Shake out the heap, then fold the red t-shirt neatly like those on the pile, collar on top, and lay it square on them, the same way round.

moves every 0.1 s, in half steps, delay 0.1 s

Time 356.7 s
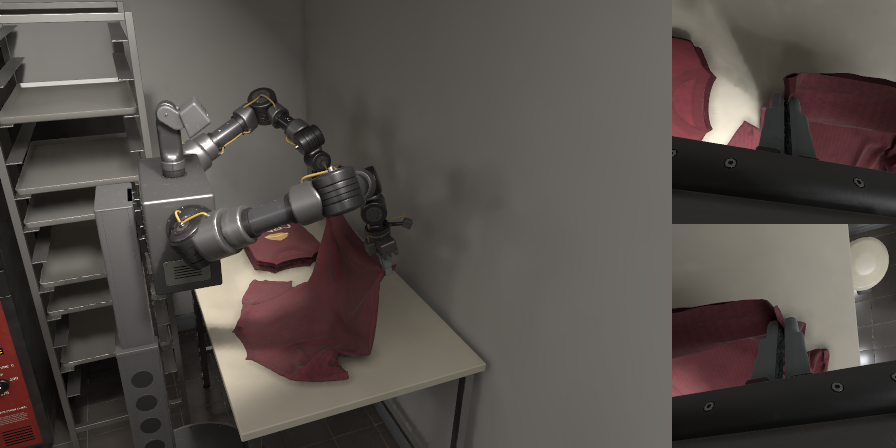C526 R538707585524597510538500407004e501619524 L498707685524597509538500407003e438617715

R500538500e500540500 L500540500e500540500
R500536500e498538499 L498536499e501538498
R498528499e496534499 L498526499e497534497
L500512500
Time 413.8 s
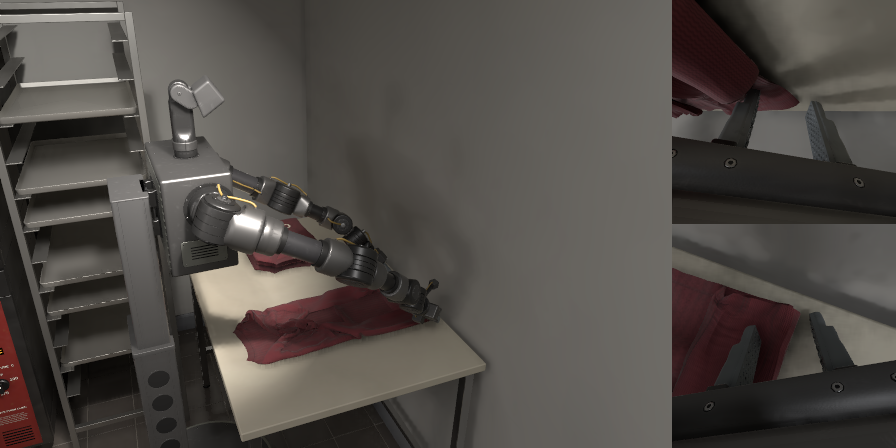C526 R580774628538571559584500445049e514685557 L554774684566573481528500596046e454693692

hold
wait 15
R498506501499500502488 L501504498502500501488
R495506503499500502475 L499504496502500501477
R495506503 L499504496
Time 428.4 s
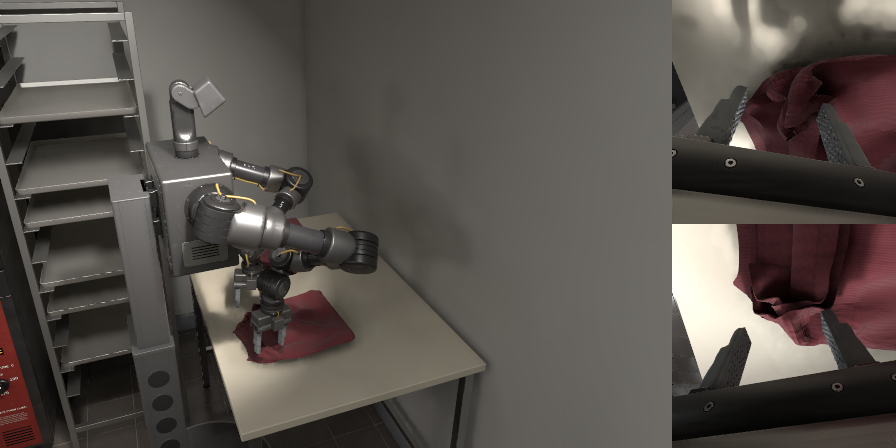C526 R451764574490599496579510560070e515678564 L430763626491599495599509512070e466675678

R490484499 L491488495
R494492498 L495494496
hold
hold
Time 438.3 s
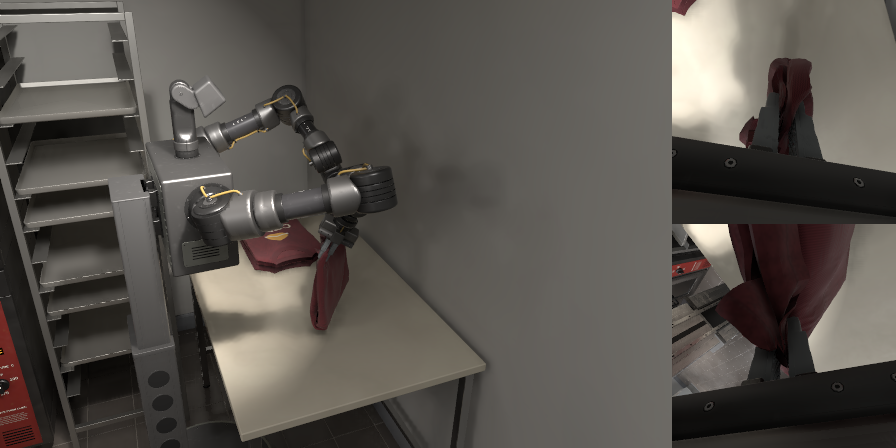C526 R490705607455589510588546492009e522624541 L501705660503596530595507469011e463607679

R492482533503532511500 L553482518506532500500
R491484535503532509500 L550484513506534500500e500500492
R491486535503534509500 L546486512507534498500
R491486537505534510500 L546486508505534497500
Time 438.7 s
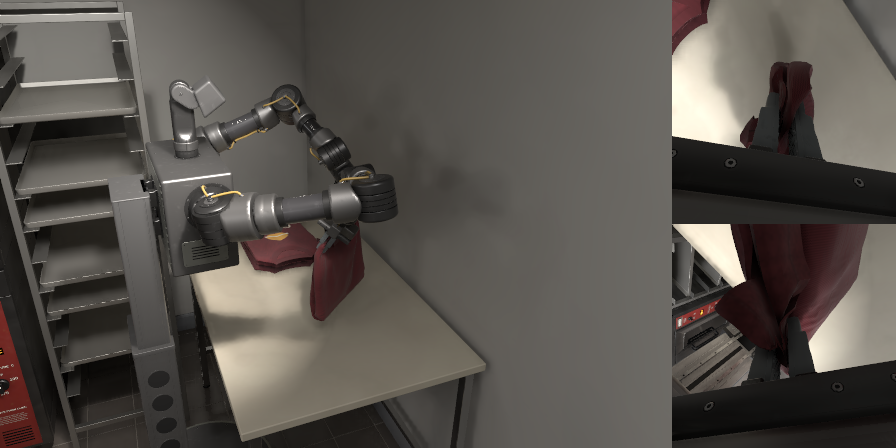C526 R489702614452585521581553474009e522628537 L511702663509594532586508450011e463606675

R491486537506534508500 L546486506505534497500
R490486539506534508500e501514490 L545486503506534495500
R492488541506534508500 L543486503506534495500e503506505
R493488544506534508500 L537488501505534497500e501506509
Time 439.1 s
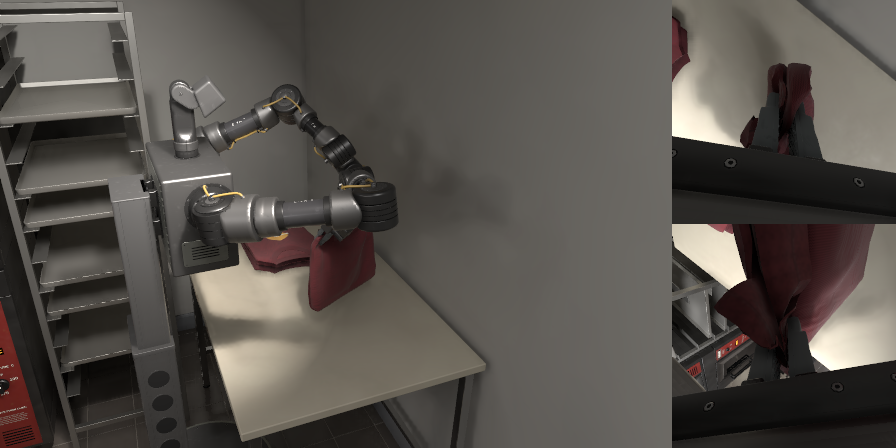C526 R487699622454581537569559457009e523632534 L521699665519593532572509431011e463605674

R493490544506534506500 L535492500505534497500e500502508
R493490542507534504500 L534492498503534497500e499502510
R493490542507534504500 L533490493503534497500e498502512
R495492544507534504500 L531490493504534495500e497498510
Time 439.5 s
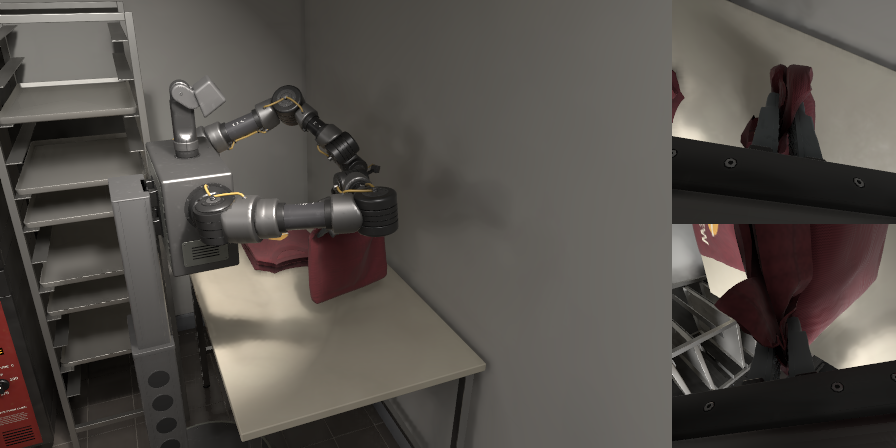C526 R486697631462577551554564445009e523635534 L529697664529591529552511415010e464607675

R496492549507534504500 L530492490504536495500
R497494549507536504500 L526494489503534497500
R497494549507536504500 L522494488503534497500
R499496546506534502500 L518496489501534496500
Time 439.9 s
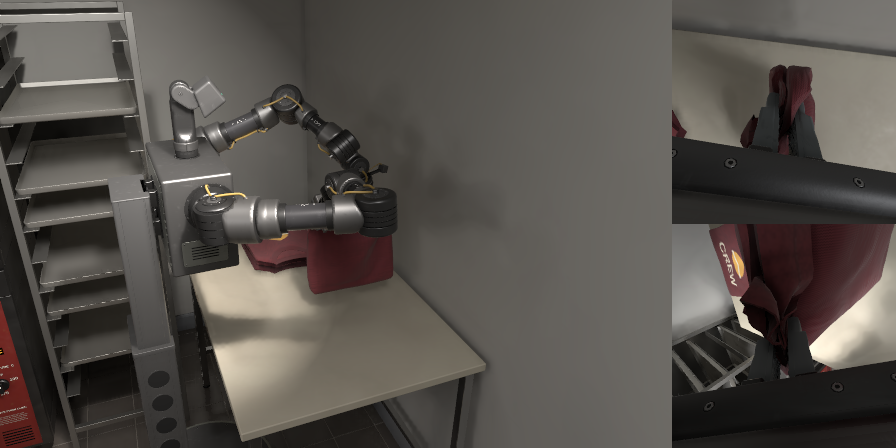C526 R486696643476572565534569436009e524638539 L536695662538590523527513405010e463606677

R501496546506534502500 L514496488501536496500
R502496547506534500500 L512496487501536496500
R504496547506534500500 L510496486500534494500
R507496546506534500500 L510496486499534496500
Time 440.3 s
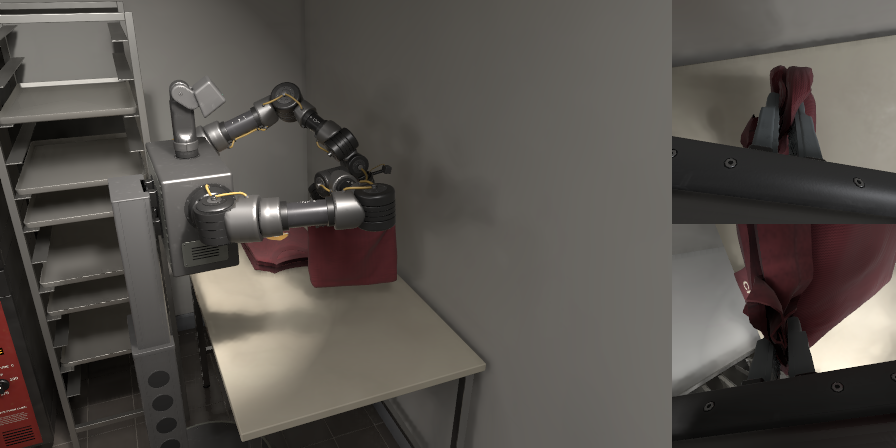C526 R486695652491570571518571433009e524638549 L539695660545588514505513401010e462605680

R510498549506536500500e488484567 L511496485501536496500
R511498552506536500500 L509496484501534496500
R510498549506534500500 L505498485499532496500
R505498537504526501500 L504500489499526496500e497508524
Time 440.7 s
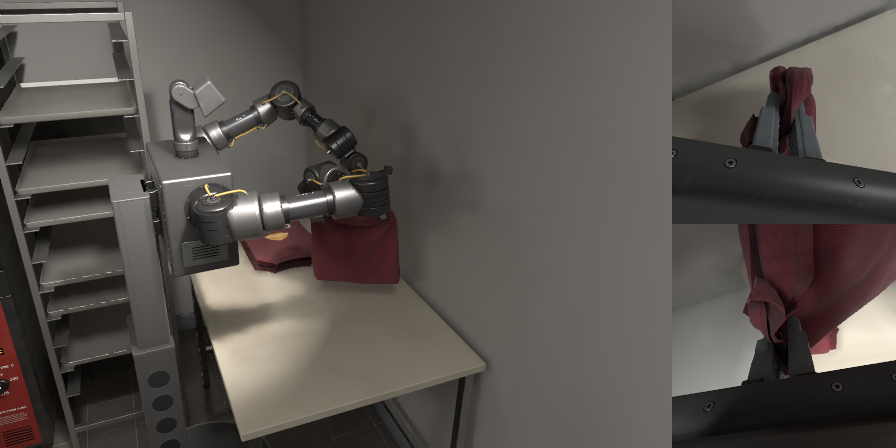C526 R489694664512566574499575434009e521636563 L541694656550587501477514404010e461605685

R504498522504516501500 L502498492501516498500e500514521
R501498509 L502498494500508500500e501510511
R502498501
hold
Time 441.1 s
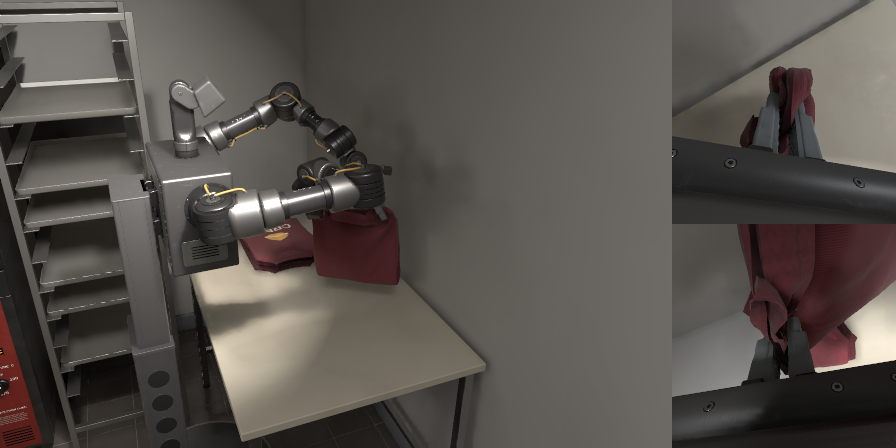C526 R489694668519564574492576436009e519634572 L542694655550586496468514406010e460607689

hold
R498500501500502500500
hold
hold
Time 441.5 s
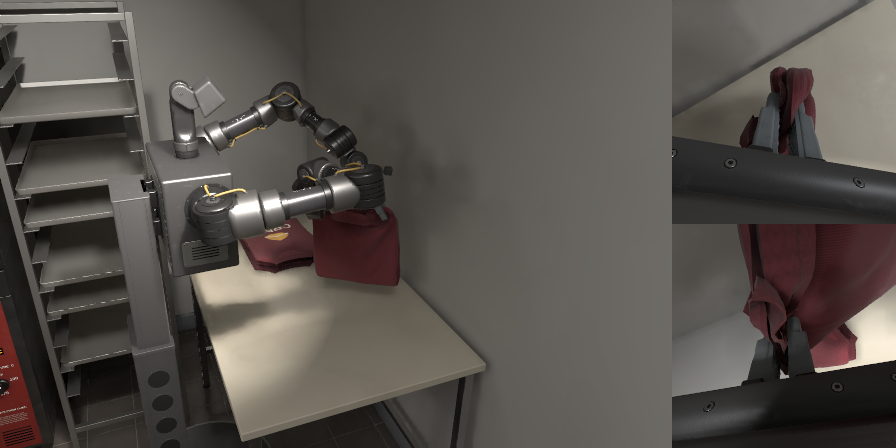C526 R489694668520564574492576436009e519634572 L542694655550586496468514406010e460607689

L498498499
hold
L500498500
hold
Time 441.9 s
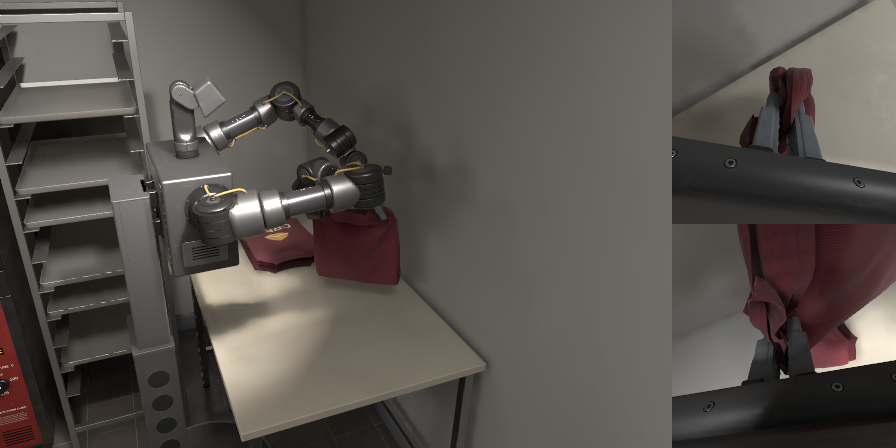C526 R489694668520564574492576436009e518634573 L542694655550586496468514406010e460606689

hold
hold
hold
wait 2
B500500507
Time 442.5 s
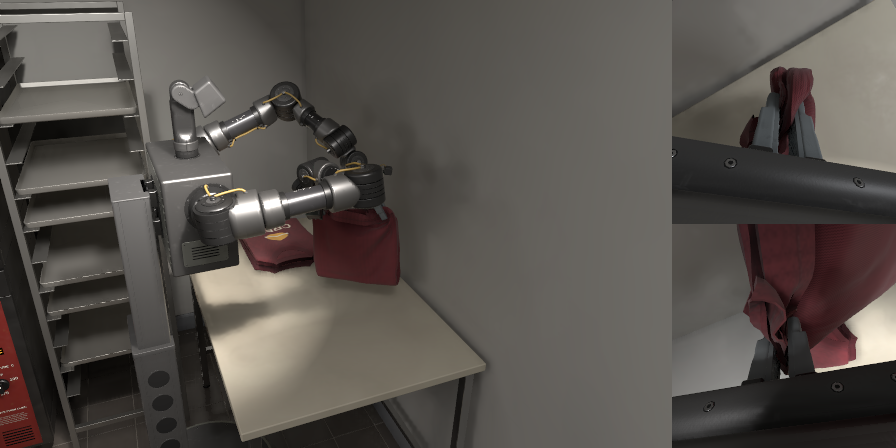C526 R489694668520564574492576436009e518634573 L542694655550586496468514406010e460606689

B500500518
B500500532
L496500505 B500500544
R496500505 L496500507 B500500554
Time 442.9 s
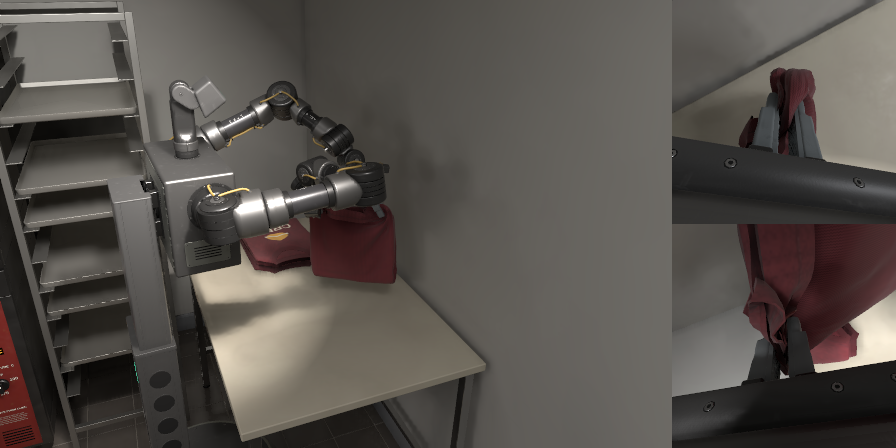C526 R487694671517564575494576436009e519634579 L540694660550586498471515405010e455606692

B500500563
L497498503 B500500569
R496498501 B500500572
B500500575
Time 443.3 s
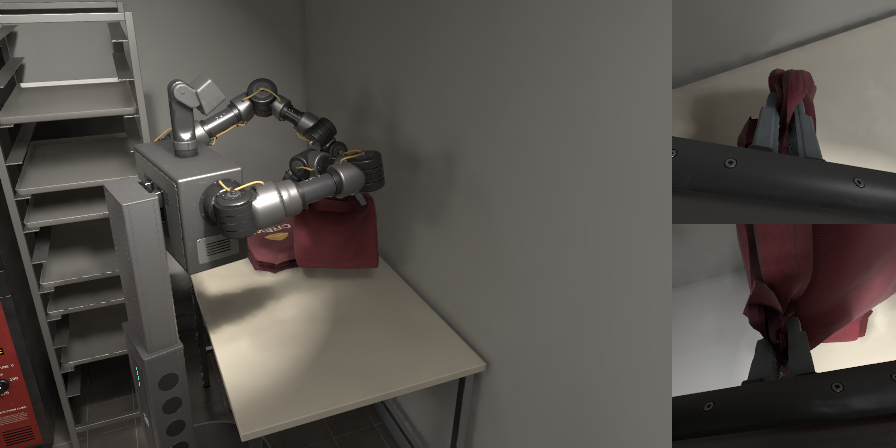C526 R472694688504564576505576436009e520634604 L526694686550586506488514402010e436606704

R498498499502498501500 B500500575
B500500572
B500500567
B500500560
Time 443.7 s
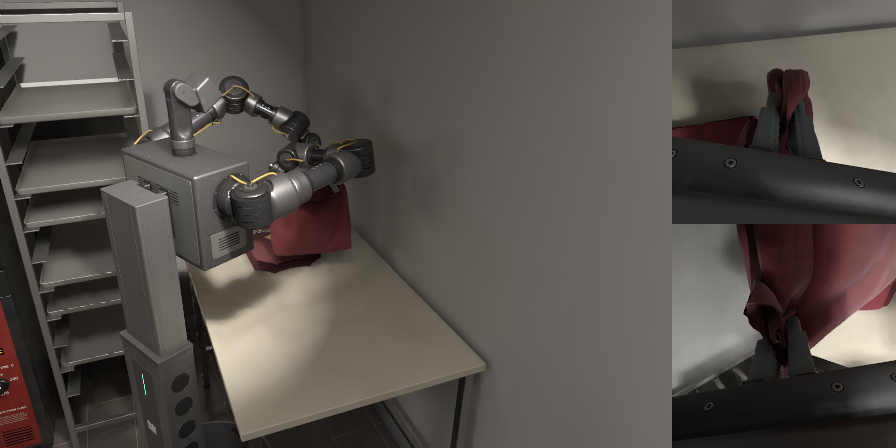C526 R446694706484564575522577439009e515635633 L498694718547586519512514402010e410606712

B500500551
B500500541
R503498497 L503500497 B500500529
R503498497501500498500 B500500516
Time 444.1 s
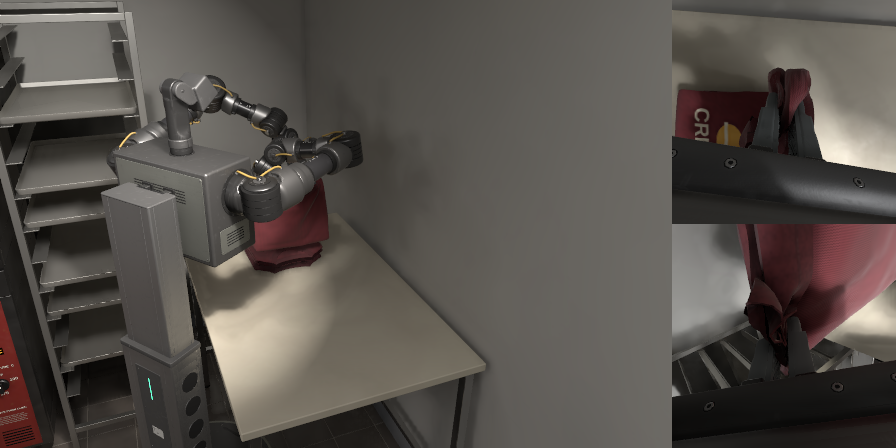C526 R427694714472564572531577444009e507635653 L477694734544586526528514405010e391606714

R505498497 L506500495
hold
hold
hold
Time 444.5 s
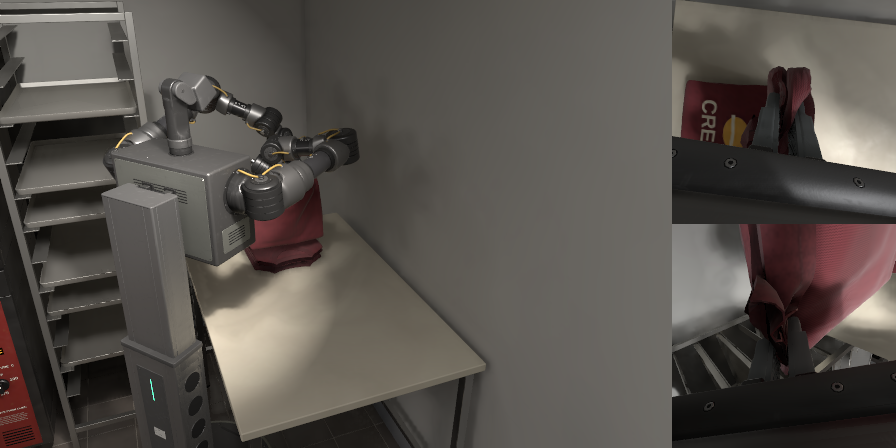C526 R424694715470564571533576444009e506634657 L474694736543586527531514406010e388607714

L499498502
hold
hold
hold
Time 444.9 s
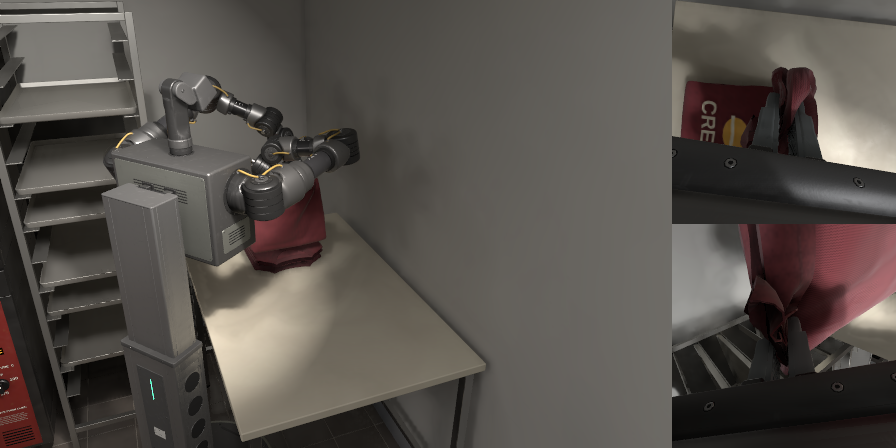C526 R424694715471564571533576444009e506634657 L474694736543586527531514406010e388607714

hold
hold
hold
hold
